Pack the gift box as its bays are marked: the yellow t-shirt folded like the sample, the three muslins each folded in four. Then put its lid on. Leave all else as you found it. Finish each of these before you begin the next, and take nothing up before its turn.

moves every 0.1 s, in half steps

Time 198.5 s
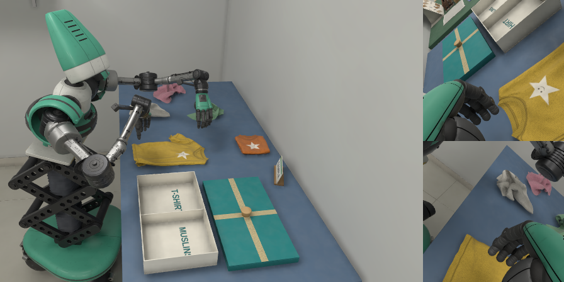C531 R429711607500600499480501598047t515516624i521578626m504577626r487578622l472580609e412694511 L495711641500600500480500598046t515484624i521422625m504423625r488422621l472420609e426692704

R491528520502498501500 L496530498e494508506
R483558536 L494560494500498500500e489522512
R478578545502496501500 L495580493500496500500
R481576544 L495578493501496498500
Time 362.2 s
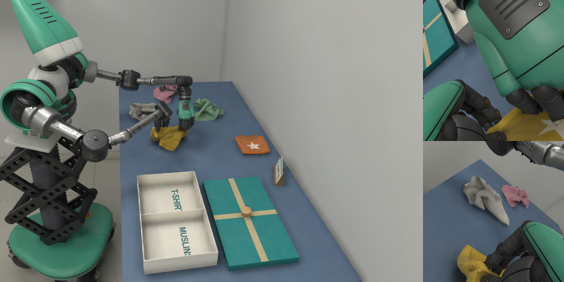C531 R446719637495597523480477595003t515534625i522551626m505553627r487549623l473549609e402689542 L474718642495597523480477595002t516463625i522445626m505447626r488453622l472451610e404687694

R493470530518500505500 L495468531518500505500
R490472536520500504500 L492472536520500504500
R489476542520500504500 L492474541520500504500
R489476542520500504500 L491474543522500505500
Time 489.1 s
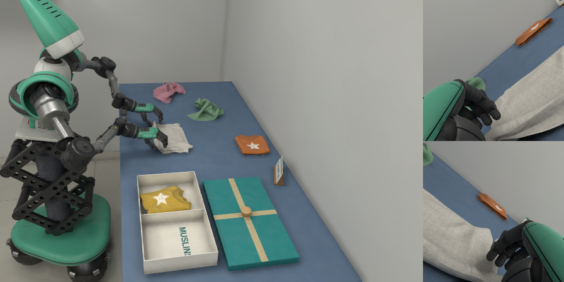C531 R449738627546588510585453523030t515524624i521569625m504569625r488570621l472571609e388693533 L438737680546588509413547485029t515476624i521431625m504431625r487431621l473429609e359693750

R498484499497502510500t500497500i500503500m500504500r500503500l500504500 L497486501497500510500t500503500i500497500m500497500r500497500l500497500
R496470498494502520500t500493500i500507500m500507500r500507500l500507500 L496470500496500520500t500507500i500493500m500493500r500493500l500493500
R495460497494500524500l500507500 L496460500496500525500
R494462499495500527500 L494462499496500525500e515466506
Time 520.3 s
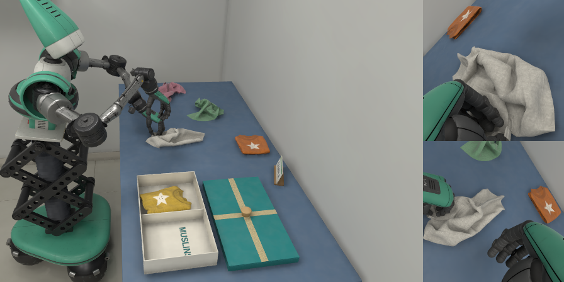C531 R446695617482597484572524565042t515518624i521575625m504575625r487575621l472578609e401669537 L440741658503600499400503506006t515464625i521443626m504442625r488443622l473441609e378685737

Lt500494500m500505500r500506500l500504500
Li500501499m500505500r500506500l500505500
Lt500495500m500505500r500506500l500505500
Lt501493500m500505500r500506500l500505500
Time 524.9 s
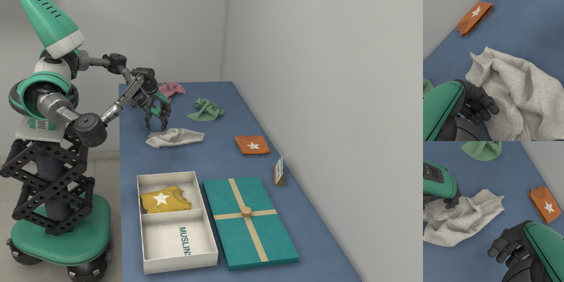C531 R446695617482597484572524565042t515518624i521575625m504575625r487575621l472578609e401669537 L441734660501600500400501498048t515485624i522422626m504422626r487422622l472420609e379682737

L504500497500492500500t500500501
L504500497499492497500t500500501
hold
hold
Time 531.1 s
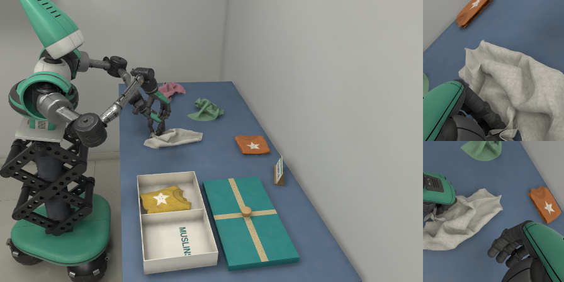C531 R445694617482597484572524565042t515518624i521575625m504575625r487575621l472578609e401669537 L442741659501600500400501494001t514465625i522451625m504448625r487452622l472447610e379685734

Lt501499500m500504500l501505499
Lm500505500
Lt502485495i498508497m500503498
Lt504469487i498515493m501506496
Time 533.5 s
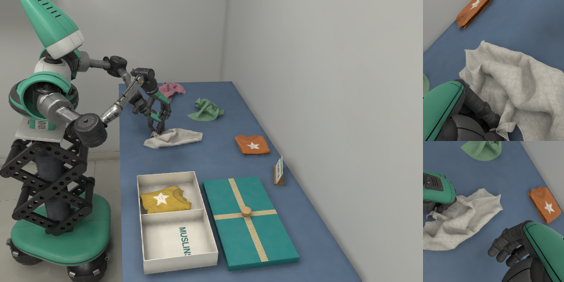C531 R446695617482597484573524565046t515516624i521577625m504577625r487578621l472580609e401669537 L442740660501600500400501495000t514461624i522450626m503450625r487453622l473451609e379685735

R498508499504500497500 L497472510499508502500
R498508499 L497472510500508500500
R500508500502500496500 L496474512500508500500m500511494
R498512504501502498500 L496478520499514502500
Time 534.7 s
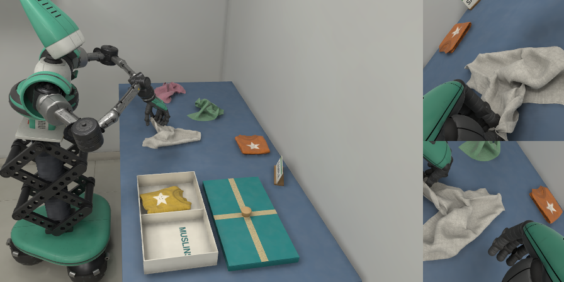C531 R444704620486598489576518563048t515515624i521578625m504578625r487578621l472581609e399673535 L438730676500600500407500537000t514459624i522450626m502451624r487453622l473451609e364676753

R494518511 L490500540500522500500
R494518511502504496500 L490502540499520502500
R494518511 L489502542499518502500
R494518511501504498500 L489502542500518500500
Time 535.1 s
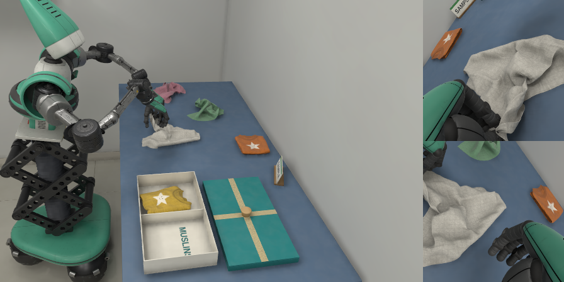C531 R443708622488599490577516561048t515515624i521578625m504578625r487578621l472581609e399674535 L436730684500600500413500550000t514459624i522450626m502451624r487453622l473451609e356675757

R493518512503504499500 L489504542500518500500
R493518512503504499500 L489504542500518500500
R494516511502504496500 L489502537500518500500
R497510505501502498500 L492500523
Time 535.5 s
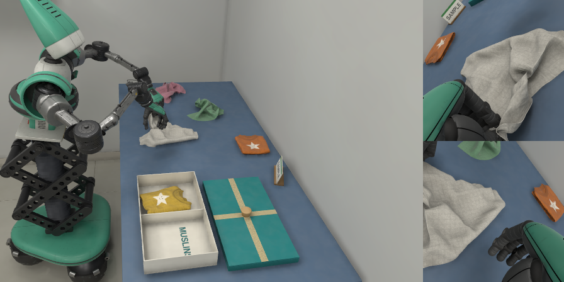C531 R442711625488599491579515560048t515515624i521578625m504578625r487578621l472581609e399676536 L434730691500600500419500559000t514459624i522450626m502451624r487453622l473451609e350674760

R497504501 L497500510
hold
hold
hold
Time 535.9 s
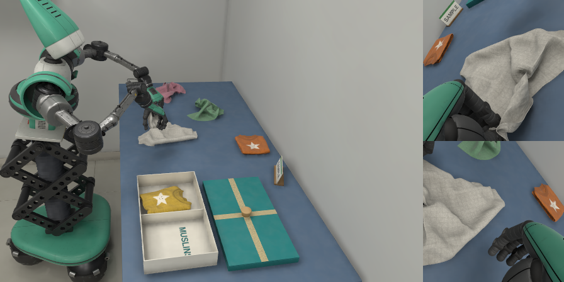C531 R442712625489599492579514559048t515515624i521578625m504578625r487578621l472581609e399676535 L434730693500600500421500562000t514459624i522450626m502451624r487453622l473451609e349674761

hold
R488518523503510495500
R474538545506520489500
R465550558507524488500
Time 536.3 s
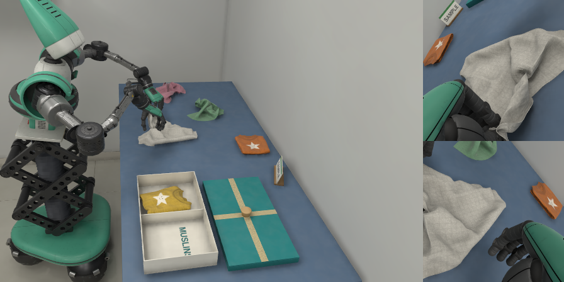C531 R438717631492600495585509552048t515515624i521578625m504578625r487578621l472581609e400678537 L434730693500600500421500562000t514459624i522450626m502451624r487453622l473451609e349674760

R466548559507524488500e522528539
R467548557507524488500
R469546554507524488500
R478544538
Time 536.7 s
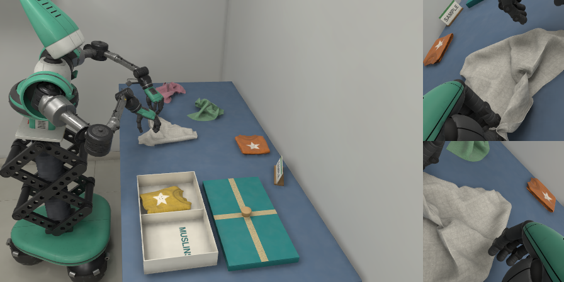C531 R433727642500600500593500538048t515515624i521578625m504578625r487578621l472581609e404685546 L434730693500600500421500562000t514459624i522450626m502451624r487453622l473451609e349674760

R487538520502506496500
R495534509
R496534507
R495534509
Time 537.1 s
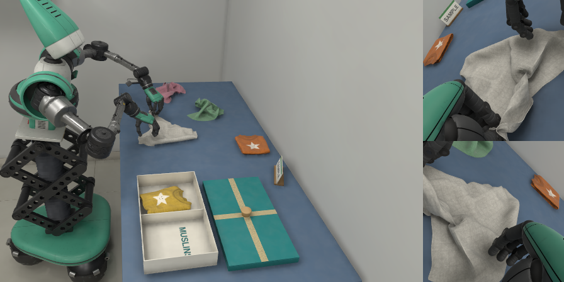C531 R431734644501600500593499537048t515515624i521578625m504578625r487578621l472581609e404689549 L434730693500600500421500562000t514459624i522450626m502451624r487453622l473451609e349674760

R495534509
R495532509
R496530507
R497520505
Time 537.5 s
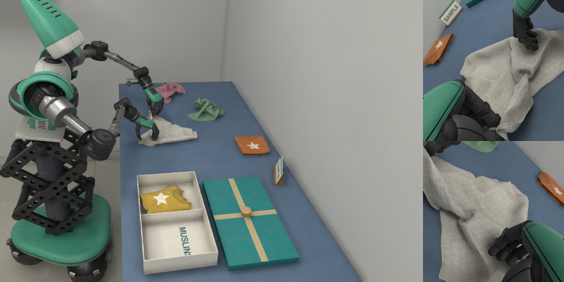C531 R430740646501600500593499537048t515515624i521578625m504578625r487578621l472581609e404692551 L434730693500600500421500562000t514459624i522450626m502451624r487453622l473451609e349674760

R499508502
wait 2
R500500500
R500504500
R500508500
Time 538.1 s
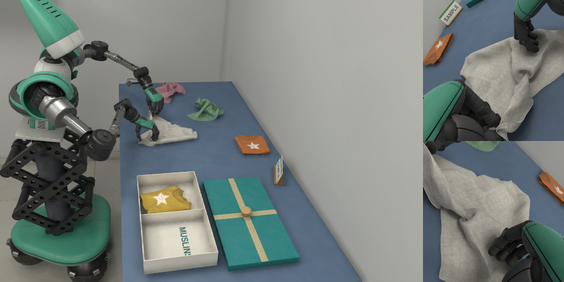C531 R431741646501600500593499537048t515515624i521578625m504578625r487578621l472581609e404693551 L434730693500600500421500562000t514459624i522450626m502451624r487453622l473451609e349674760

R500508500
R498508499
R498510499
hold
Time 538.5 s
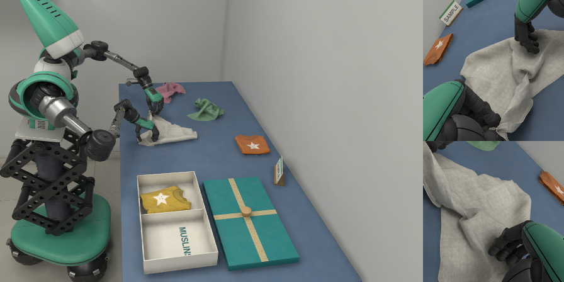C531 R430742646501600500593499537048t514515624i521578625m504578625r487578621l472581609e404693551 L433730693500600500421500562000t514459624i522450626m502451624r487453622l473451609e349674760

R501508498
hold
hold
R498506499498500499500t501500501
R498508499497500501500
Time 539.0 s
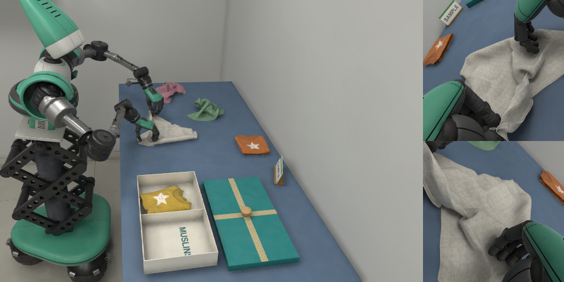C531 R430742646500600500593500537048t515515624i521578625m504578625r487578621l472581609e404693551 L433730693500600500421500562000t514459624i522450626m502451624r487453622l473451609e349674760

R500508500499500502500
hold
hold
R499506497t502500500
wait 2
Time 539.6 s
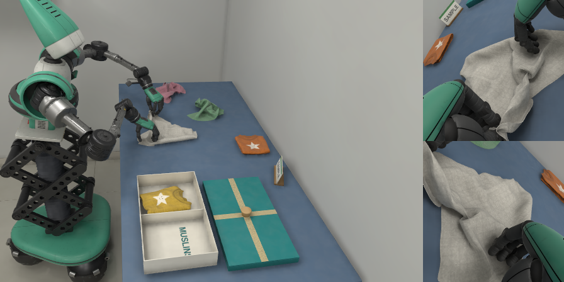C531 R431742646499600500593501537047t515516625i521578625m504578625r487578621l472581609e404693551 L433730693500600500421500562000t514459624i522450626m502451624r487453622l473451609e349674760

hold
hold
R500508500499500502500
Rt502499500
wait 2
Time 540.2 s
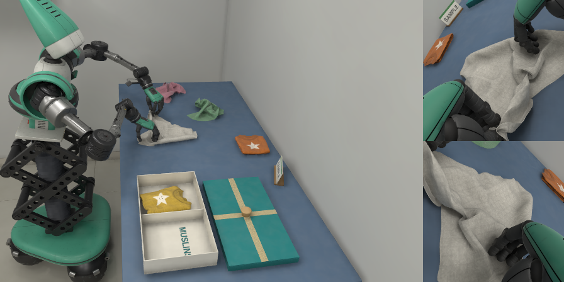C531 R431742646499600499593502537048t515515624i521578625m504578625r487578621l472581609e404693551 L433730693500600500421500562000t514459624i522450626m502451624r487453622l473451609e349674760

R498506499i500501500
Rt501500500
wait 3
R498508499499500502500
Ri501501500
hold
hold
Rm500501501
hold
hold
Rt500505500i500496500m500495500r500495500l500495500
hold
Ri499495500l500495500
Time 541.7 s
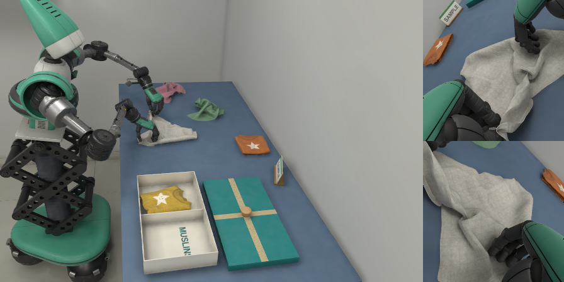C531 R431742646498600499593502537044t515517624i521576625m504575625r487575621l472577609e404693551 L433730693500600500421500562000t514459624i522450626m502451624r487453622l473451609e349674760

R500506500t500505500i500495500m500496500r500496500l500495500
Rm500496500r500496500l500495500
Rt500504500i500495500m500496500r500496500l501495500
R499508497t500505500i500495500m500496500r500496500l501495500
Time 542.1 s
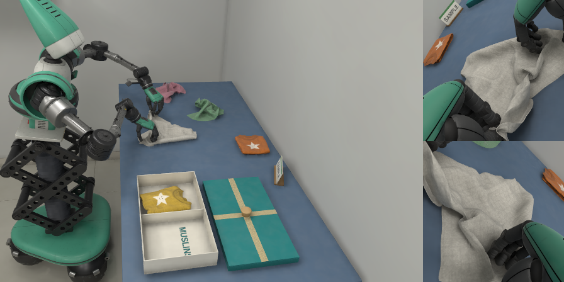C531 R431742647498600499593502537036t515520624i521571625m504570625r487570621l472571609e404693552 L433730693500600500421500562000t514459624i522450626m502451624r487453622l473451609e349674760

Rt500505500m500496500r500496500l500495500
Rt500505500i500495500m500496500r500496500l500495500
R501506498t500506500i500495500m500496500r500496500l500495500
Rt500506500m500496500r500496500l500495500
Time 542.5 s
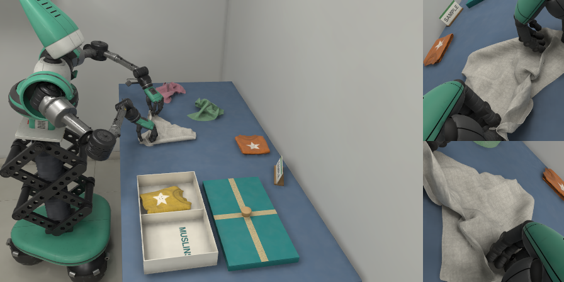C531 R430742646498600499593503537027t515523625i521565625m504565625r487565621l472565609e404693551 L433730693500600500421500562000t514459624i522450626m502451624r487453622l473451609e349674760

Rt500506500i500495500m500496500r500496500l500495500
R500508500t500507500i500495500m500496500r500496500l500495500
Ri500495500m500496500r500496500l500495500
Rt500507499i500495500m500496500r500496500l500495500
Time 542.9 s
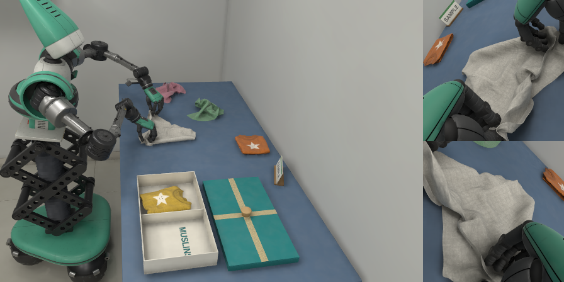C531 R430742647498600499593503537017t514528625i521560625m504561625r487560621l472559609e404693552 L433730693500600500421500562000t514459624i522450626m502451624r487453622l473451609e349674760

R501506498t501507499i500495500m500495500r500496500l500495500
Rt501507500i500495500m500495500r500496500l500495500
R501506498i500495500m500495500r500496500l500495500
Rt500505500i500495500m500495500r500495500l501495500
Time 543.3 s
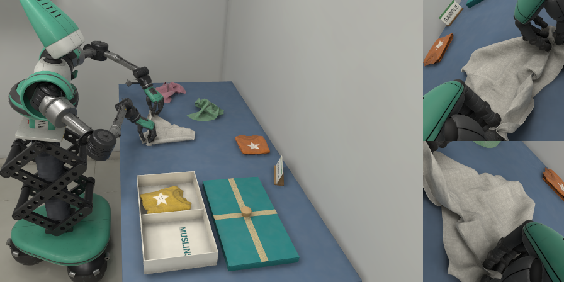C531 R430742646498600499593503537006t515534625i521555626m504556625r487556621l472553609e404693551 L433730693500600500421500562000t514459624i522450626m502451624r487453622l473451609e349674760

R501508498t500506499i500494499m500495500r500495500
Rt500507500i500494499m500495500r500495500
Rt500502500m500495500r500495500
Rt501511497i499494498m500497498r500496500
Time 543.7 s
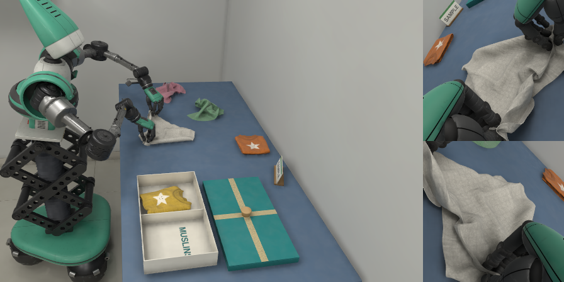C531 R430742646498600499593502537000t515536626i522551626m504551626r487550622l473549609e404693551 L433730693500600500421500562000t514459624i522450626m502451624r487453622l473451609e349674760

R501508498t503528489i498485494m501492496
Rt506541478i497478489m501489493
Rt506543475i496476487m501487493
Ri494477488
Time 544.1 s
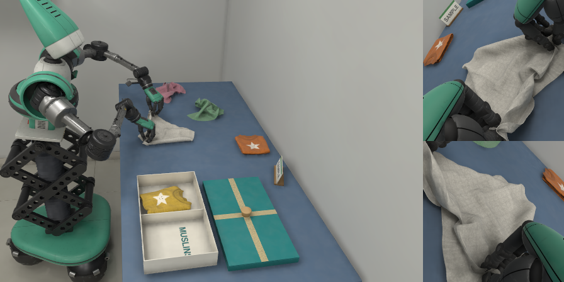C531 R430742646498600499593502537000t514538625i523549625m504550626r487547622l473549609e404693551 L433730693500600500421500562000t514459624i522450626m502451624r487453622l473451609e349674760

hold
hold
Rt507542476i496475487
hold
R500508500
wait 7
R501506498
hold
hold
R505490498500502500500 L503492499
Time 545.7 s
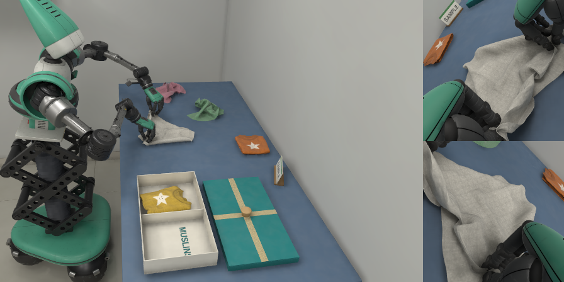C531 R430742646498600499593502537000t514539625i522550626m505550626r487547622l473549609e404693552 L433730693500600500421500562000t514459624i522450626m502451624r487453622l473451609e349674760

R510472498 L503484499500502500500
R512458499501502498500 L504478500
R509456500501502498500 L502476501
R512456499501502498500 L502476501499500502500
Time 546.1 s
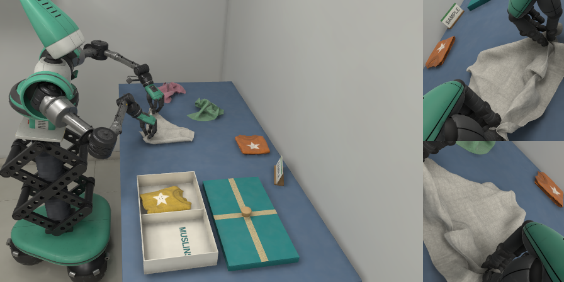C531 R433735646498600499593502536000t514539625i522550626m505550626r487547622l473549609e405691552 L434727693500600500422500562000t514459624i522450626m502451624r487453622l473451609e349673760

R512456499501502498500 L503476499e504486500
R512456499 L504478500
R512456499500502500500 L504478500
R512454499501504498500 L503478499
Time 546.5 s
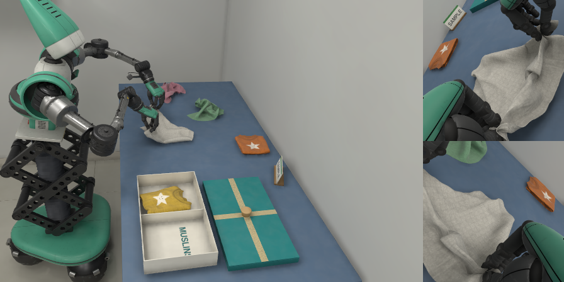C531 R435725646499600500594501534000t514539625i522550626m505550626r487547622l473549609e407688552 L435722693500600500422500562000t514459624i522450626m502451624r487453622l473451609e350671760

R513454500e509476505 L503474499
R519446499 L508458498500498500500
R528436494500498500500 L513442493
R532432492500496500500 L515434490500496500500
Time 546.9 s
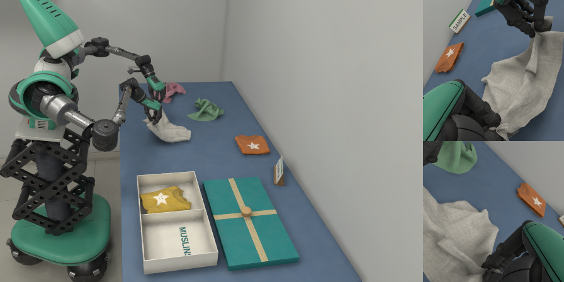C531 R439716646500600500594500534000t514539625i522550626m505550626r487547622l473549609e409683553 L436714693500600500421500562000t514459624i522450626m502451624r487453622l473451609e352668760

R532430492500494500500 L516430491500494500500
R531430494 L518430492500494500500
R531430494500496500500 L515430492500496500500
R532430495500496500500 L515430492500496500500
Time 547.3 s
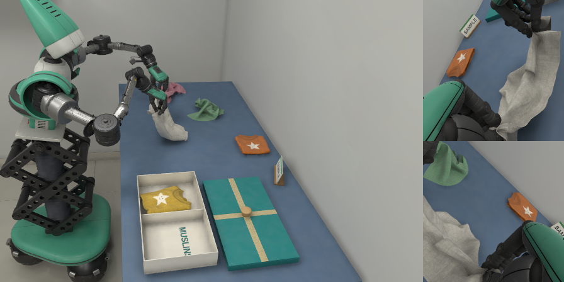C531 R446700644500600500593500537000t514539625i522550626m505550626r487547622l473549609e410678554 L440698691500600500419500558000t514459624i522450626m502451624r487453622l473451609e356664758

R533432493500496500500e510466507 L515430492500494500500
R532430492500496500500 L516430491e524468485
R530430491 L516430491500496500500
R520428488499498502500 L512428486499496502500
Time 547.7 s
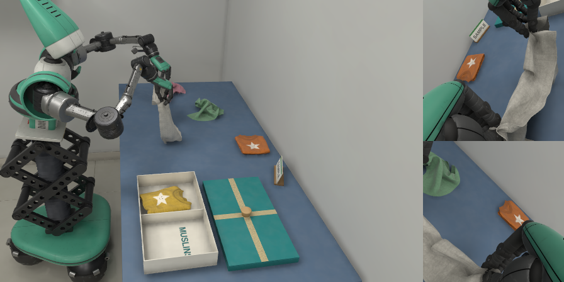C531 R453686643500600500592501539000t514539625i522550626m505550626r487547622l473549609e412671556 L443684689499600500417500556000t514459624i522450626m502451624r487453622l473451609e360659755

R510428485 L507428483500498504500
R504424484500500504500 L505426482499500506500
R503426481499500506500 L505426482499500506500
R505426482499500506500 L505426482499500506500
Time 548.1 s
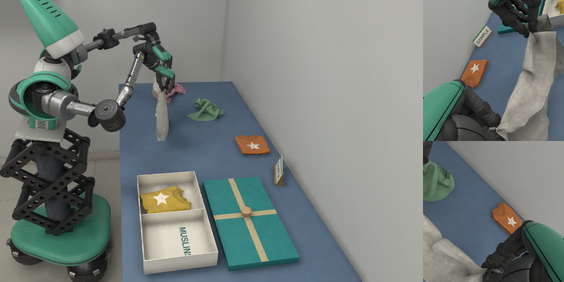C531 R454671639496600499592504540000t514539625i522550626m505550626r487547622l473549609e413665558 L444670685495600499417497555000t514459624i522449626m502451624r487453622l473451609e366653750

R505426482499500506500 L505426482499500506500e525458470
R502424483499500506500e503456515 L503426481499500506500
R502430483499500506500e501458514 L504430484500500504500
R501454489e500470509 L502452488
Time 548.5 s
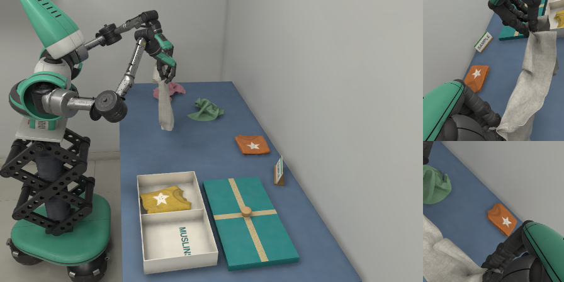C531 R454658636492600499592508540000t514539624i522550626m505550626r487547622l473549609e414657561 L445657682492600498417494555000t514459624i522449626m502451624r487453622l473451609e371645744

R500482496
hold
hold
hold
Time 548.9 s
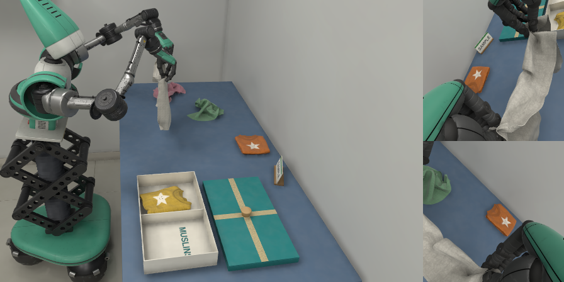C531 R455656636492600498591508540000t514539624i522550626m505550626r487547622l473549609e414655561 L445654682492600498417494555000t514459624i522449626m502451624r487453622l473451609e372644743

hold
L498500499499500502500
hold
hold
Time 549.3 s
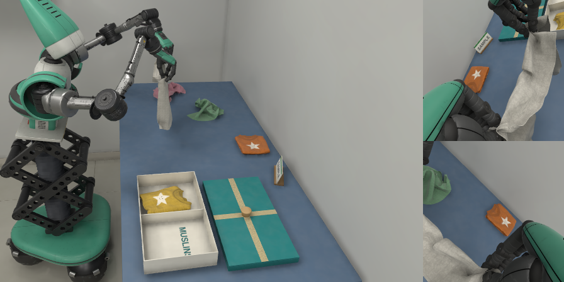C531 R455656635492600498591508540000t514539624i522550626m505550626r487547622l473549609e414655561 L445654682491600498417493555000t514459624i522449626m502451624r487453622l473451609e372644743

R500500500
hold
hold
hold
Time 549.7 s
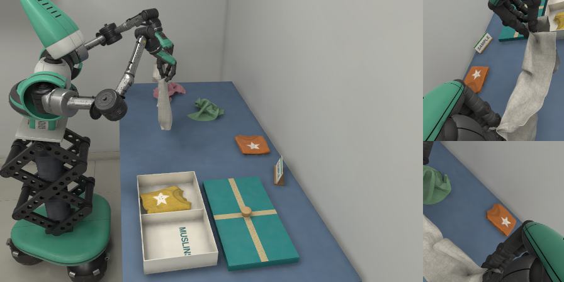C531 R455656635492600498591508540000t514539624i522550626m505550626r487547622l473549609e414655561 L445654682491600498417493555000t514459624i522449626m502451624r487453622l473451609e372644743

hold
hold
hold
hold
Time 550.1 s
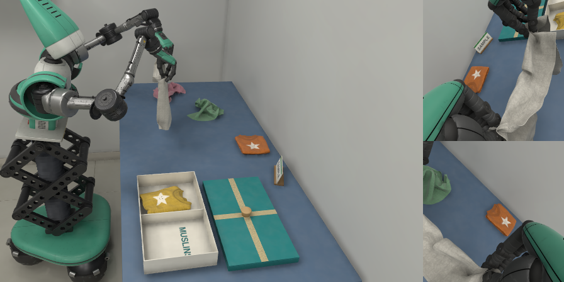C531 R455656635492600498591508540000t514539624i522550626m505550626r487547622l473549609e414655561 L445655682491600498417493555000t514459624i522449626m502451624r487453622l473451609e372644743

hold
hold
hold
hold
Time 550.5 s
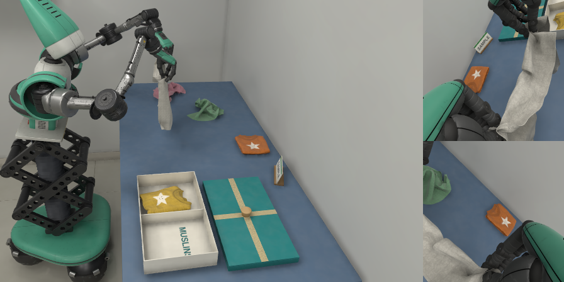C531 R455656635492600498591508540000t514539624i522550626m505550626r487547622l473549609e414655561 L445655682491600498417493555000t514459624i522449626m502451624r487453622l473451609e372644743

hold
hold
hold
hold
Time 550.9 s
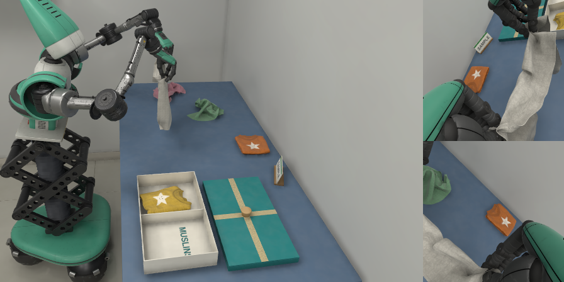C531 R455656635492600498591508540000t514539624i522550626m505550626r487547622l473549609e414655561 L445655682491600498417493555000t514459624i522449626m502451624r487453622l473451609e372644743

hold
hold
hold
hold
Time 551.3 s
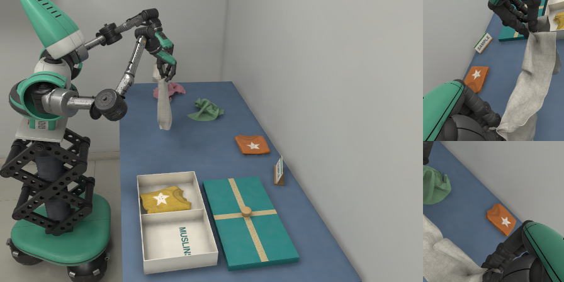C531 R455656635492600498591508540000t514539624i522550626m505550626r487547622l473549609e414655561 L445655682491600498417493555000t514459624i522449626m502451624r487453622l473451609e372644743

hold
hold
hold
hold
R504500500 L504498500501500498500
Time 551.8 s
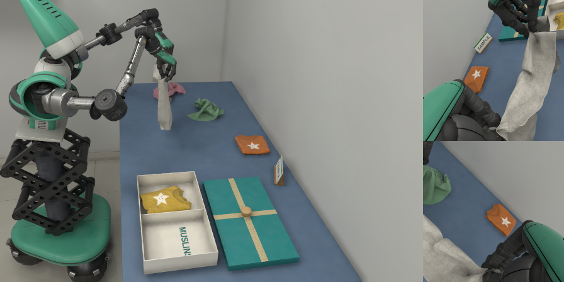C531 R455656635492600498591508540000t514539624i522550626m505550626r487547622l473549609e414655561 L445655682491600498417493555000t514459624i522449626m502451624r487453622l473451609e372644743

R531500501501500489500 L531500505501498489500
R562500503504500480500 L560500507504496480500
R580500504504500475500 L578504510504496475500
R581500505505500473500 L581502509505496473500
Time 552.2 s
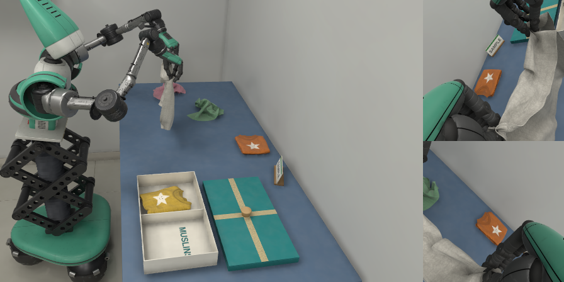C531 R465656636502600500592498540000t514539625i522550626m505550626r487547622l473549609e414656561 L455655683502600500416501554000t514459624i522449626m502451625r487453622l473451609e374645741

R580500504505500473500 L580502511503494472500
R580500504506500472500 L578500510504494471500
R580502504506500472500 L578502510504494471500e515506485
R580502504506500472500 L579504508506496472500e518500480
